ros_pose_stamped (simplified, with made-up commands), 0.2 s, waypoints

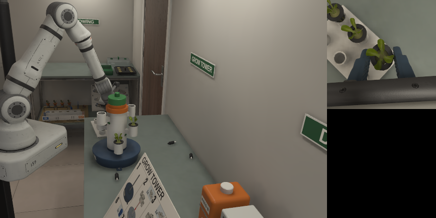R 257 491 923, 2 56 -83, 100 -4 -1, 37. Base. Camera 899 -809 1509, -26 90 -36, 95 30 6
pose: {position: {x: 0.2574, y: 0.4905, z: 0.9228}, orientation: {x: -0.691, y: -0.662, z: -0.207, w: 0.203}}
gripper: {position: 0.0369}
base: {forward: 0.0000, left: 0.0000, turn_left: 0.000}

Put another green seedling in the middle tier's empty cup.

pose: {position: {x: 0.2630, y: 0.4771, z: 0.9537}, orientation: {x: -0.749, y: -0.600, z: -0.216, w: 0.181}}
gripper: {position: 0.0360}
base: {forward: -0.0004, left: 0.0000, turn_left: 0.000}
